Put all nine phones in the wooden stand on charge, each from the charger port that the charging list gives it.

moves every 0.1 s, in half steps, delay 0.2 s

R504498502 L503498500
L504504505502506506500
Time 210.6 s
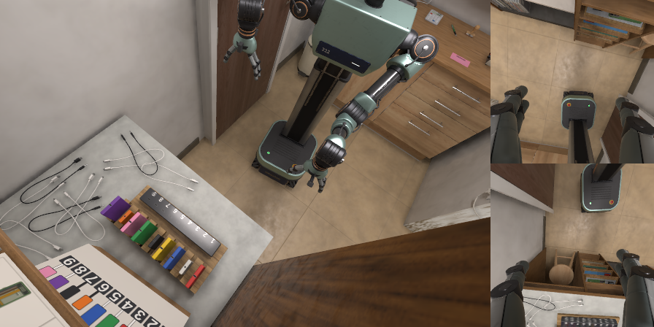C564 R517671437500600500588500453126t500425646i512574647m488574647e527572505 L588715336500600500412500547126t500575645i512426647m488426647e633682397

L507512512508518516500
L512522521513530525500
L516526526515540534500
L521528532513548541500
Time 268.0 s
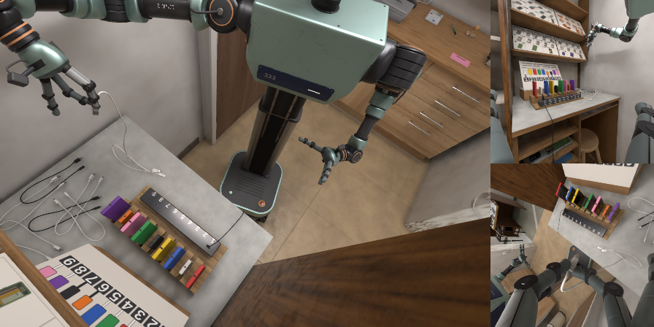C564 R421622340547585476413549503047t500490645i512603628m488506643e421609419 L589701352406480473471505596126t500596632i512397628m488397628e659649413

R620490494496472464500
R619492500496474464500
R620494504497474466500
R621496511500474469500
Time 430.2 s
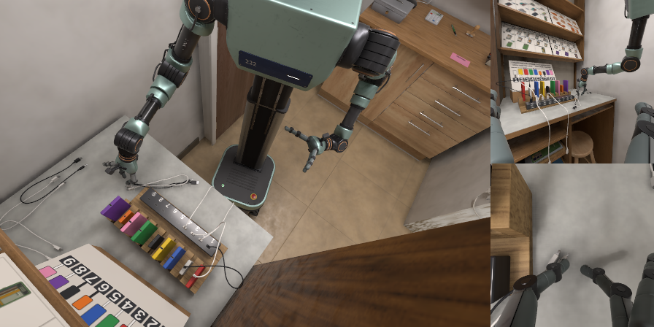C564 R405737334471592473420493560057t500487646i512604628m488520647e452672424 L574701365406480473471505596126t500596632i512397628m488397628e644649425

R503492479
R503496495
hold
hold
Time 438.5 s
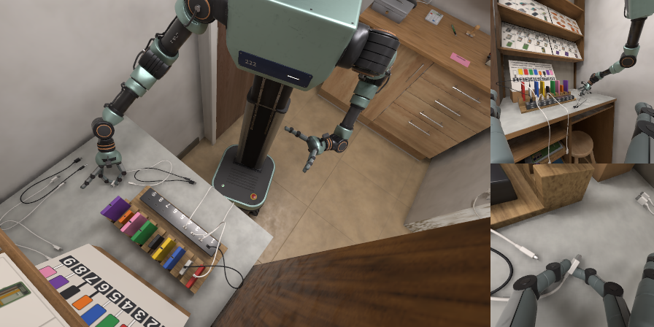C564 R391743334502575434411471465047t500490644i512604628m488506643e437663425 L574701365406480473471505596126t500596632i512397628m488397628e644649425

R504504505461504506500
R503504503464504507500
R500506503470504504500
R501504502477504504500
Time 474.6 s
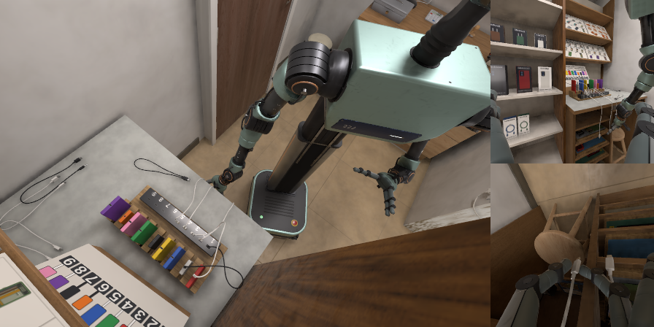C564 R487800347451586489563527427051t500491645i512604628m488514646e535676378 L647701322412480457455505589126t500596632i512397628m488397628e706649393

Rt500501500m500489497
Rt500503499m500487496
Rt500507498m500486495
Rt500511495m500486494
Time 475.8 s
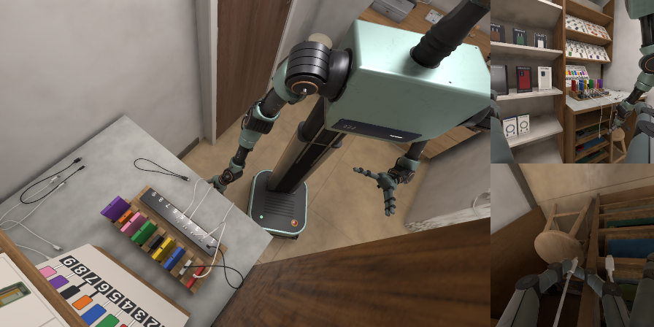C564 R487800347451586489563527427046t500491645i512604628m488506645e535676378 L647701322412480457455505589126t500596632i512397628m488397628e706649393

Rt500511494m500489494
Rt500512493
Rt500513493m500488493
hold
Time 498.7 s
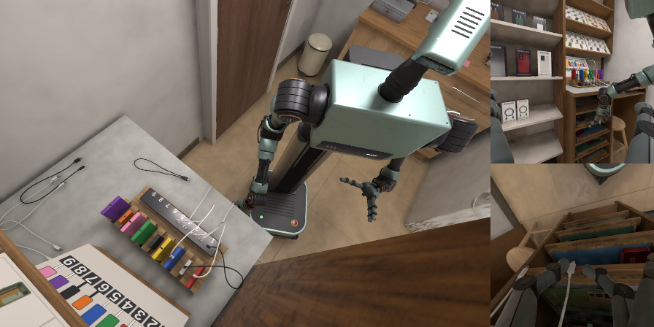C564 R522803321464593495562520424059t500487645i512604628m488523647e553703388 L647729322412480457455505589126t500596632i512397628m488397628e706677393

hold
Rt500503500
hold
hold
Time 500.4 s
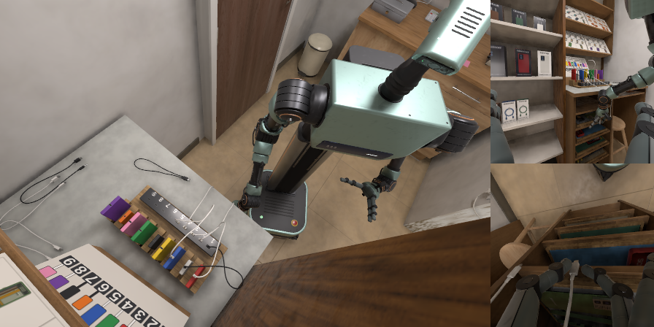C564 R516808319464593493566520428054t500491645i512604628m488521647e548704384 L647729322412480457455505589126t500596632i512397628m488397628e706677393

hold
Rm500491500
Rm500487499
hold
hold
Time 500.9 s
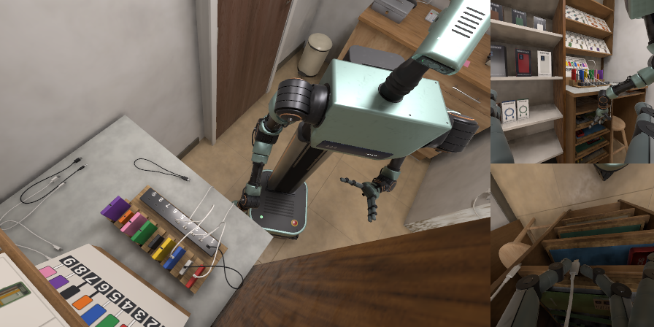C564 R516808319464593493566520428052t500491645i512604628m488517647e548704384 L647729322412480457455505589126t500596632i512397628m488397628e706677393

hold
Rm500495499
Rt500501500m500493499
Rt500503499m500492498
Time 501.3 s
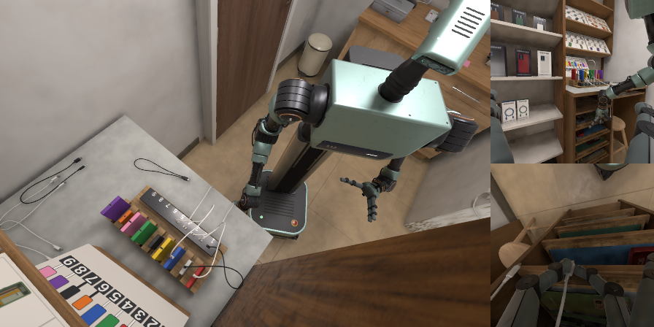C564 R516808318464593493566520428049t500491645i512604628m488509646e548704384 L647729322412480457455505589126t500596632i512397628m488397628e706677393

Rt500506497m500492498
Rt500508495m500492498
Rt500501500
Rt500498502
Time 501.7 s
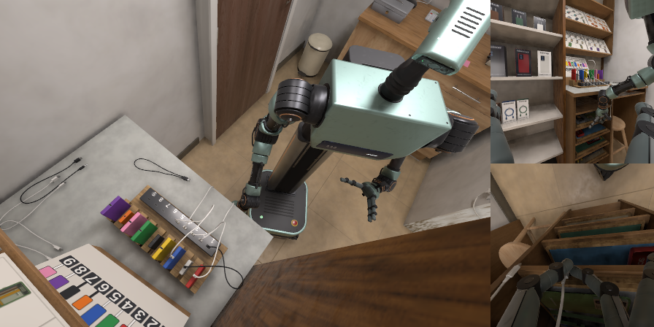C564 R516808318464593493566520428043t500493644i512604628m488503645e548704384 L647729322412480457455505589126t500596632i512397628m488397628e706677393

Rt500497502m500497498
hold
Rt500500499
Rt500501499m500494495
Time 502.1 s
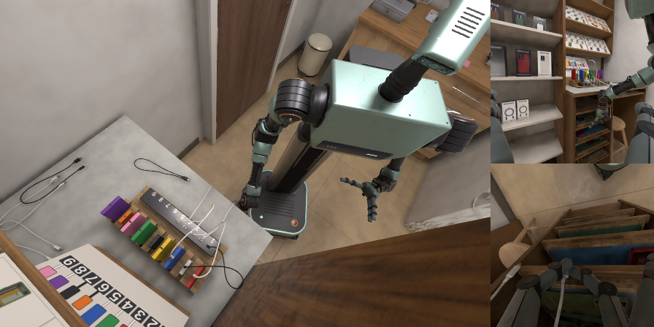C564 R516808319464593493566520428044t500491646i512604628m488501645e548704384 L647729322412480457455505589126t500596632i512397628m488397628e706677393

Rm500493494
Rm500493494
Rm500493494
Rm500493494
Rt500502499m500493494
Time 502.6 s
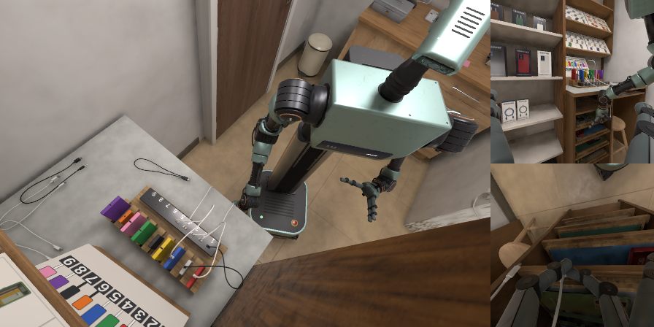C564 R516808319464593493566520428043t500491645i512604628m488498641e548704384 L647729322412480457455505589126t500596632i512397628m488397628e706677393

Rt500503499m500493494
Rt500503499m500493494
Rt500504498m500493493
hold
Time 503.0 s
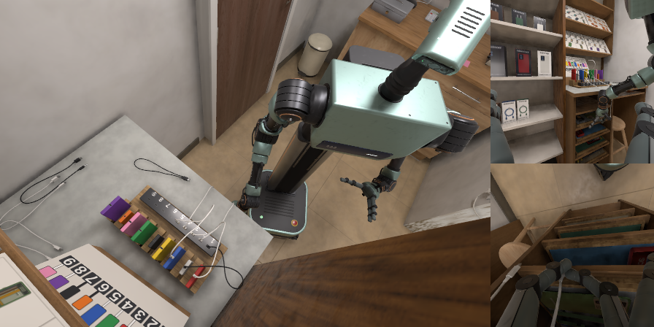C564 R516808319464593493566520428042t500490645i512604628m488496639e548704384 L647729322412480457455505589126t500596632i512397628m488397628e706677393

Rt500504498m500493493
Rt500504498m500492492
Rm500491492
Rm500491492
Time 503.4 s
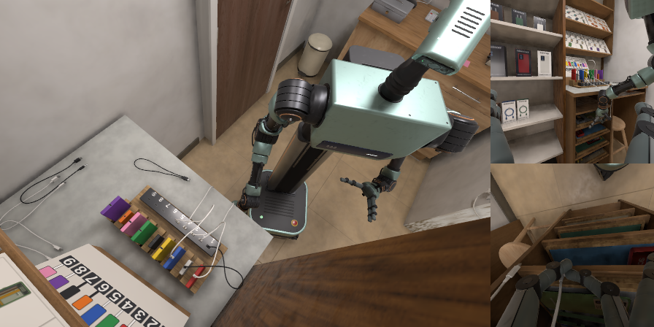C564 R516808319464593493566520428042t500491644i512604628m488497638e548704384 L647729322412480457455505589126t500596632i512397628m488397628e706677393

Rt500490499m500509506
Rt500488500m500518509
Rt500489499m500518508
Rt500496499m500516505
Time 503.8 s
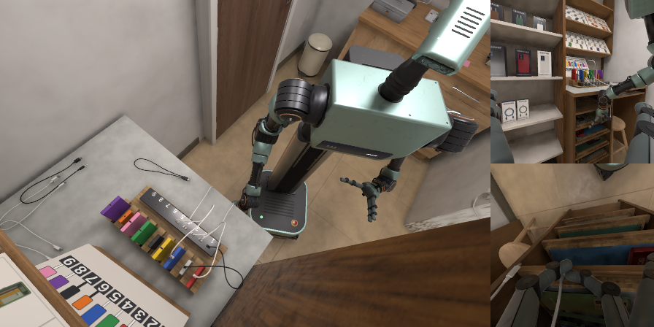C564 R516808319464593493566520428043t500490643i512604628m488497637e548704384 L647729322412480457455505589126t500596632i512397628m488397628e706677393

Rt500499498m500514502
Rt500499500m500514502
Rt500497502m500514501
Rt500494504m500514501
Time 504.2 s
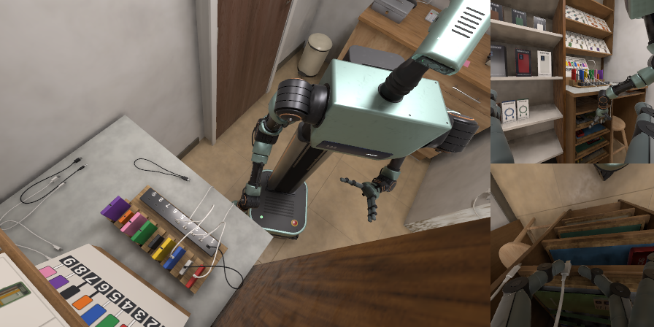C564 R516808319464593493566520428063t500481642i512604628m488518646e548704384 L647729322412480457455505589126t500596632i512397628m488397628e706677393

Rm500515500
Rt500497501m500515500
Rm500515499
Rm500513500
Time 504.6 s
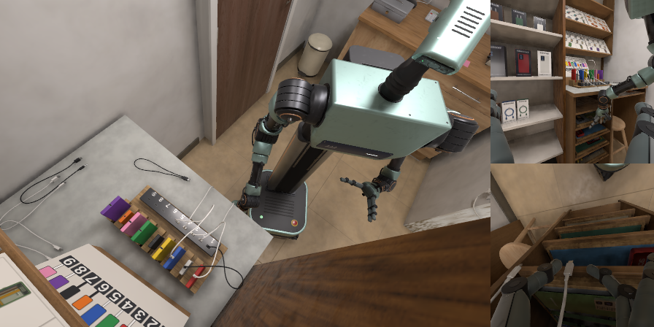C564 R516808319464593493566520428075t500475645i512604628m488531646e548704384 L647729322412480457455505589126t500596632i512397628m488397628e706677393

Rm500508501
Rm500501502
Rm500494502
R501490494m500488502
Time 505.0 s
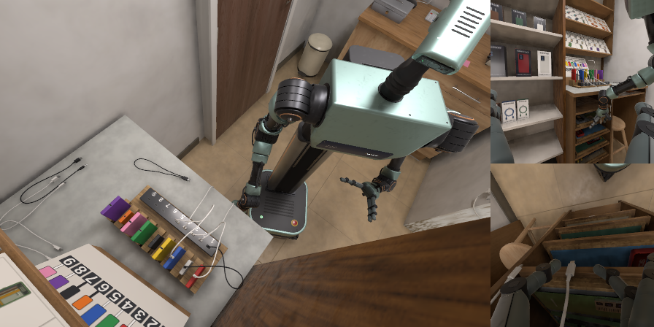C564 R516808319465593494566520428080t500475645i512604628m488540646e548704384 L647729322412480457455505589126t500596632i512397628m488397628e706677393

R507472496m500486500
R513458500m500484498
R517456504m500494498
R514464504m500504499
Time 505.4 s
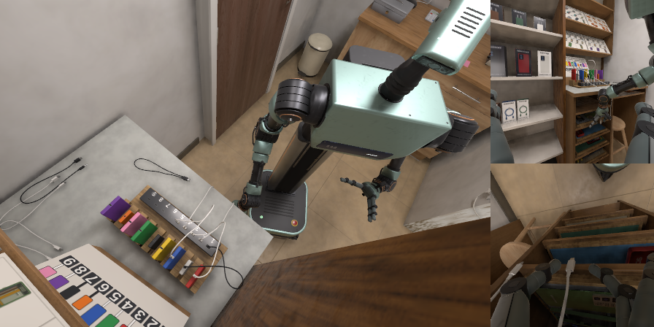C564 R517805319465593493566520428075t500474645i512604628m488530648e548703386 L647729322412480457455505589126t500596632i512397628m488397628e706677393

Rm500509500
Rm500508500
R500500500m500505500
hold
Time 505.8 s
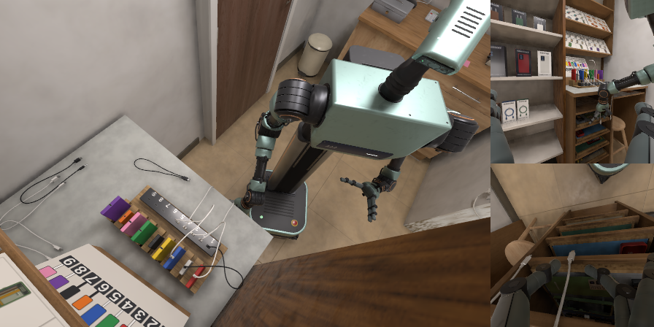C564 R520798319464593493566520428074t500474645i512604628m488528646e551702390 L647729322412480457455505589126t500596632i512397628m488397628e706677393

Rt500513501m500490500
hold
Rt500514500
hold
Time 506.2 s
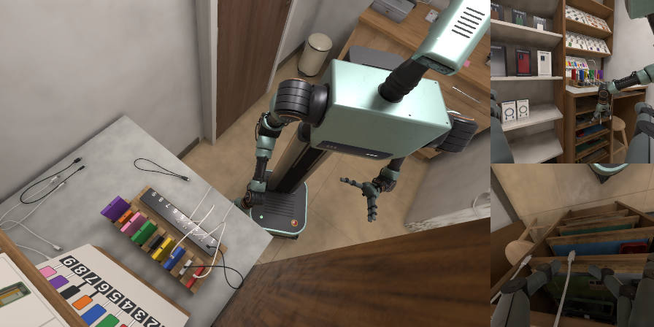C564 R520798319464593493566520428073t500477646i512604628m488530647e551702390 L647729322412480457455505589126t500596632i512397628m488397628e706677393

hold
hold
hold
hold
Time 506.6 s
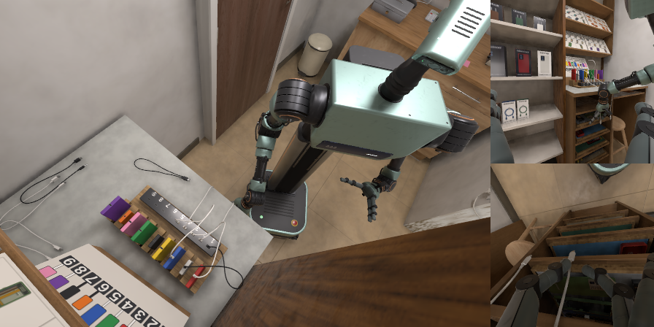C564 R520798319464593493566520428056t500490646i512604628m488522646e551702390 L647729322412480457455505589126t500596632i512397628m488397628e706677393

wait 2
R498514501500502500500
R497530503
R495536504501502502500
R495530504
R491524502
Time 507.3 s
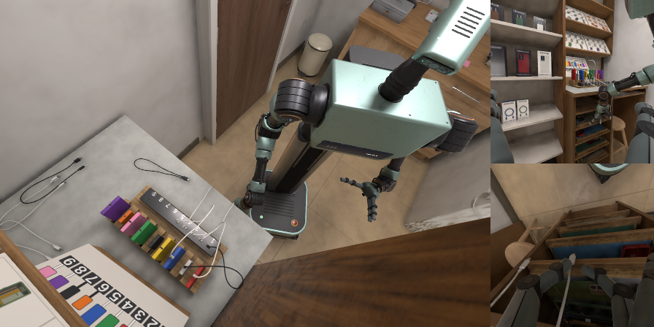C564 R519801320464593494566520427055t500491646i512604628m488522646e551702388 L647729322412480457455505589126t500596632i512397628m488397628e706677393

R483514498
R481510495
R482508497
R489504499502502499500
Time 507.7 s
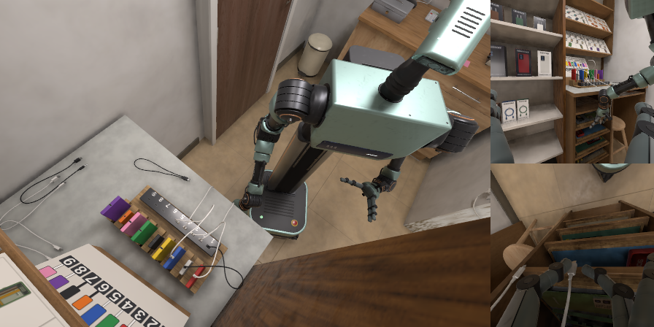C564 R517806320463593494565521427055t500491646i512604628m488522646e549704385 L647729322412480457455505589126t500596632i512397628m488397628e706677393

hold
R500500500500500500500
hold
Rm500499501
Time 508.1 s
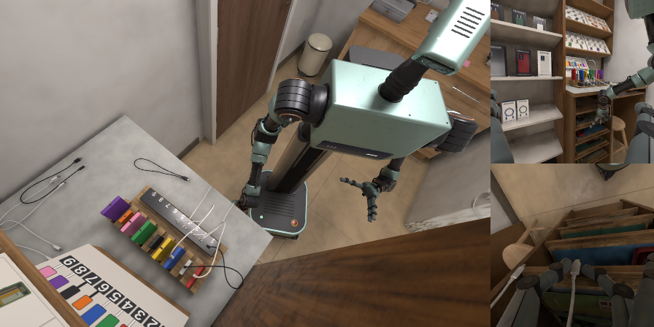C564 R515808320464593495564521426055t500491646i512604628m488522646e547704384 L647729322412480457455505589126t500596632i512397628m488397628e706677393

Rm500491501
Rm500487499
Rm500486497
Rm500489497
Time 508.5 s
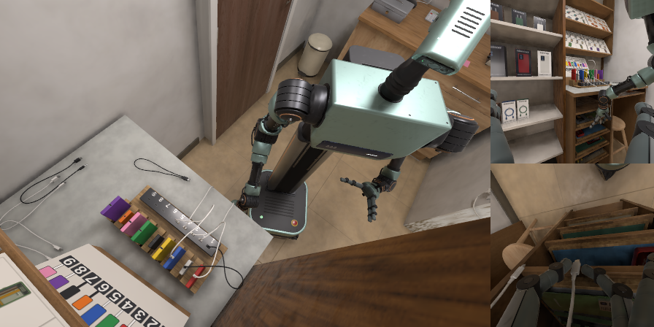C564 R515808320464593495565521427054t500491646i512604628m488520647e547704384 L647729322412480457455505589126t500596632i512397628m488397628e706677393

hold
Rm500497499
hold
hold
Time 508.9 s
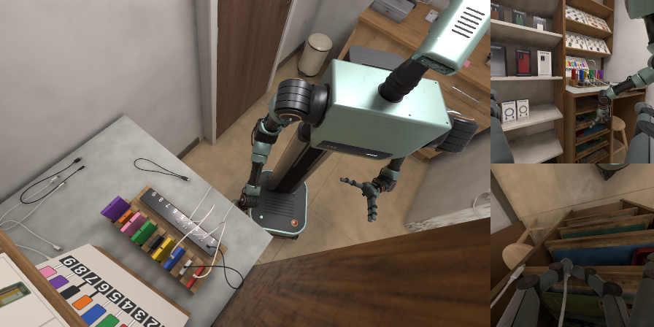C564 R515808320464593495565521427046t500491646i512604628m488505645e547704384 L647729322412480457455505589126t500596632i512397628m488397628e706677393

hold
hold
Rm500489493
Rm500488492
Rm500489493
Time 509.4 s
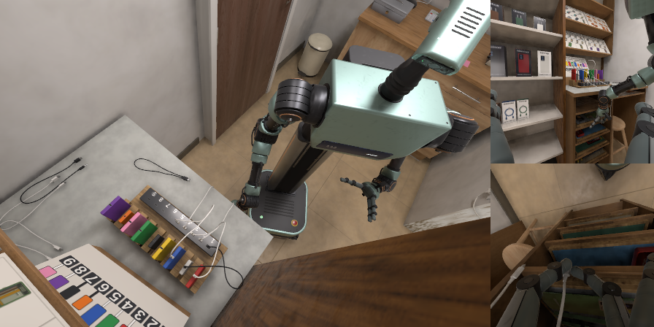C564 R515808320464593495565521427046t500491646i512604628m488504644e547704384 L647729322412480457455505589126t500596632i512397628m488397628e706677393

Rt500501499m500492493
Rm500492493
Rt500503499m500493493
Rt500504498m500493493
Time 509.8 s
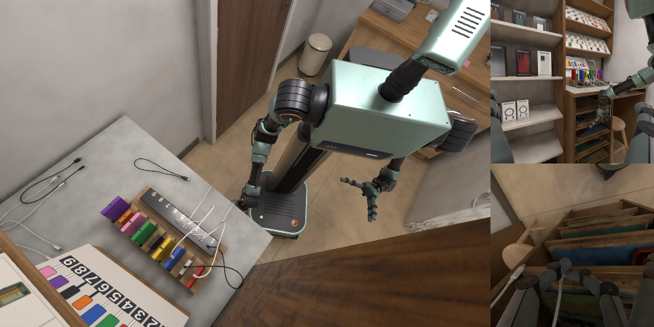C564 R515808320464593495565521427043t500490646i512604628m488497639e547704384 L647729322412480457455505589126t500596632i512397628m488397628e706677393

Rm500493493
Rt500505498m500492493
Rt500505497m500492492
Rm500492492
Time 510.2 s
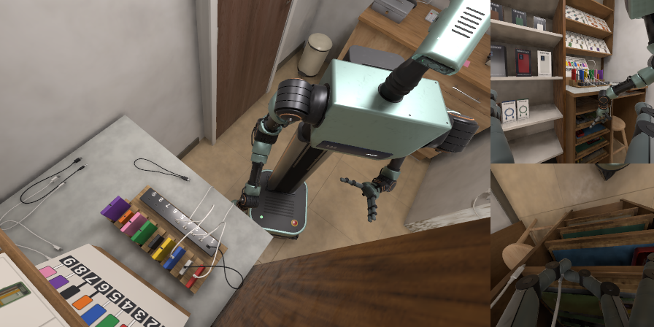C564 R515808320464593495565521427042t500490645i512604628m488495636e547704384 L647729322412480457455505589126t500596632i512397628m488397628e706677393

Rm500492492
Rt500505498m500492492
Rt500505498m500492492
Rt500498498m500507507
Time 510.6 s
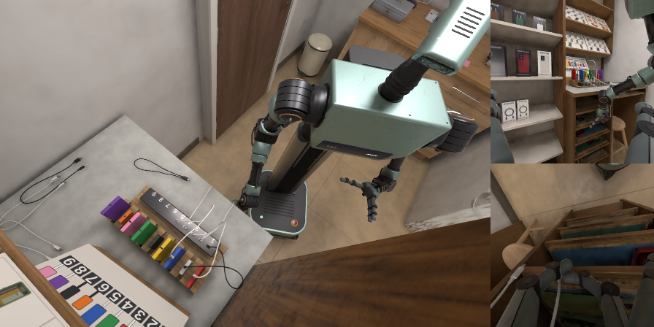C564 R515808320464593495565521427040t500491644i512604628m488494633e547704384 L647729322412480457455505589126t500596632i512397628m488397628e706677393

Rm500517509
Rt500498498m500517509
Rt500500498m500517509
Rt500501498m500518508
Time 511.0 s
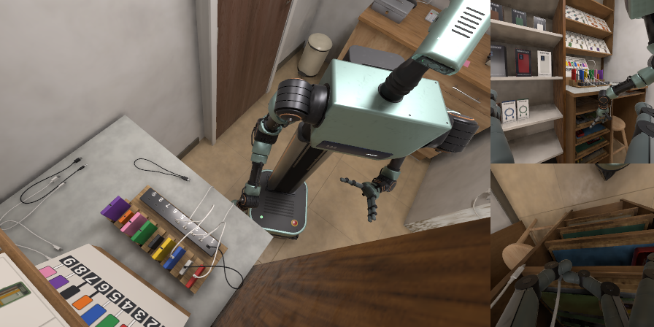C564 R515808320464593495565521427041t500491642i512604628m488495634e547704384 L647729322412480457455505589126t500596632i512397628m488397628e706677393

Rt500501498m500518506
Rt500500499m500517504
Rt500498502m500512502
Rt500496504m500508500
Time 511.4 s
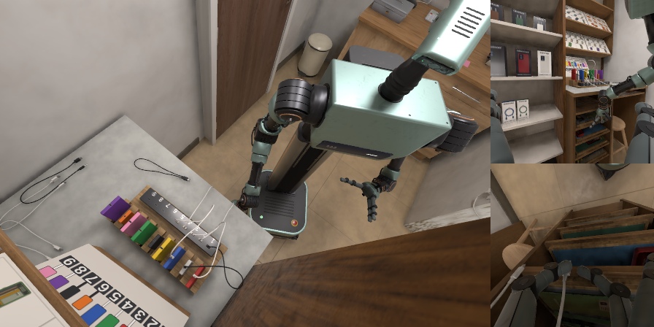C564 R515808320464593495565521427051t500491640i512604628m488514644e547704384 L647729322412480457455505589126t500596632i512397628m488397628e706677393

Rt500495505m500510500
Rt500495504m500510499
Rt500497502m500510499
Rm500506500
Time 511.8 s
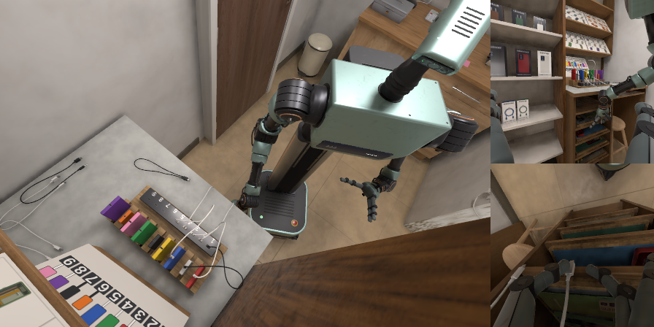C564 R515808320464593495565521427062t500487644i512604628m488529647e547704384 L647729322412480457455505589126t500596632i512397628m488397628e706677393

Rm500501501
Rm500495502
Rm500491502
Rm500489502
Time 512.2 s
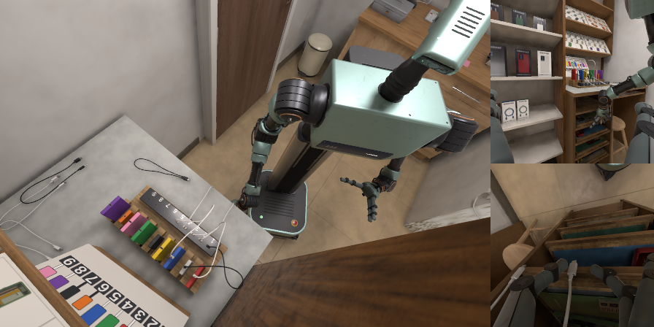C564 R515808320464593495565521427067t500485645i512604628m488535646e547704384 L647729322412480457455505589126t500596632i512397628m488397628e706677393

Rm500487500
Rm500491498
Rm500498497
Rm500508497
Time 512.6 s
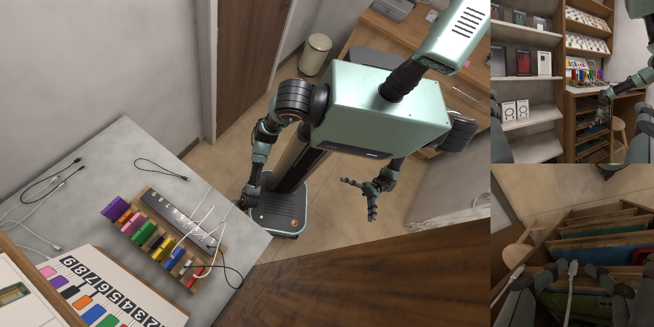C564 R515808320464593495565521427062t500484645i512604628m488524648e547704384 L647729322412480457455505589126t500596632i512397628m488397628e706677393

Rm500510499
Rm500507501
R505494503500494503500m500508503
R514486507498486510500m500508503
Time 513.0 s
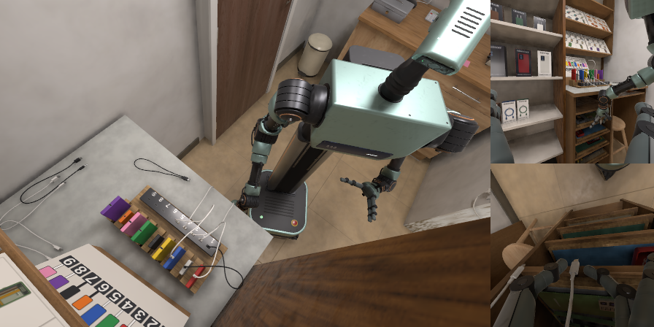C564 R515808320464593495565521427062t500484646i512604628m488524645e547704384 L647729322412480457455505589126t500596632i512397628m488397628e706677393

R520482512496480514500m500504502
R523480515496476514500m500498500
R519470513496474514500m500496499
R512452511494470515500
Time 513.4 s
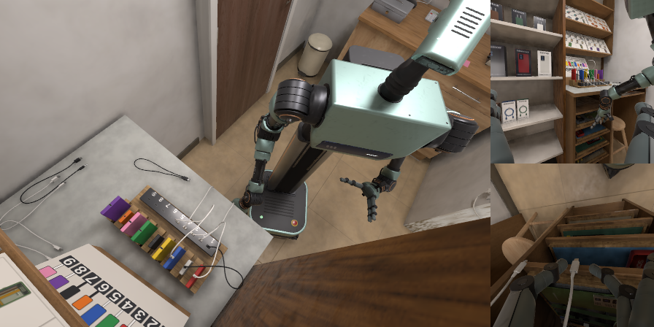C564 R517805321459591490570524432067t500484645i512604628m488534648e551703388 L647729322412480457455505589126t500596632i512397628m488397628e706677393

R508438509492464515500m500498499
R508430509492460515500
R508426509492458515500
R506428508492458515500
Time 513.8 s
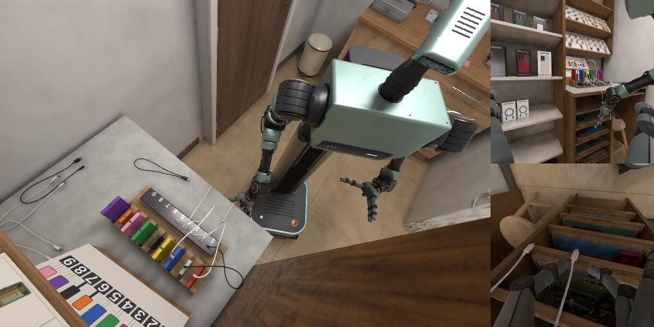C564 R520795323454585476581529449065t500484645i512604628m488530647e557697399 L647729322412480457455505589126t500596632i512397628m488397628e706677393

R502434506489458515500
R498444504486460512500
R497448503486460512500
R494450499486462512500
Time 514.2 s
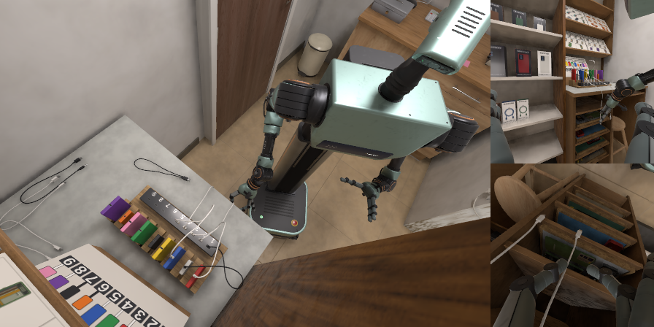C564 R522780325455578456589536474065t500484646i512604628m488529647e557687413 L647729322412480457455505589126t500596632i512397628m488397628e706677393

R493454498486466509500
R493460495489472506500
R491470486494482505500
R486478477497492503500
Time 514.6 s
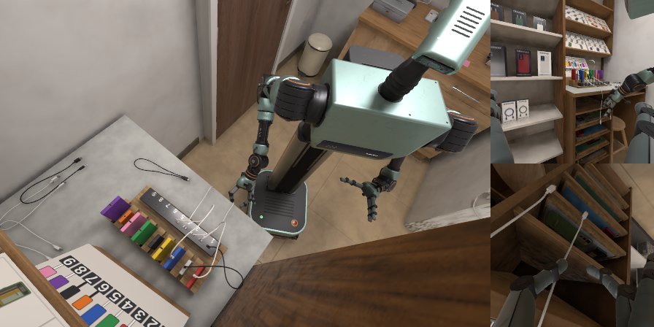C564 R521769325465569437591542496065t500484646i512604628m488529647e547678423 L647729322412480457455505589126t500596632i512397628m488397628e706677393

R491484474
R507490474
R521494472
R529498473
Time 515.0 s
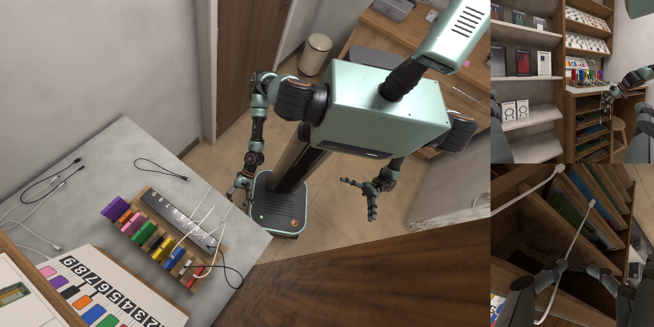C564 R519763321469567432590544502065t500484646i512604628m488529647e540676423 L647729322412480457455505589126t500596632i512397628m488397628e706677393

R531500474
R531500474
R531500474
R531500474
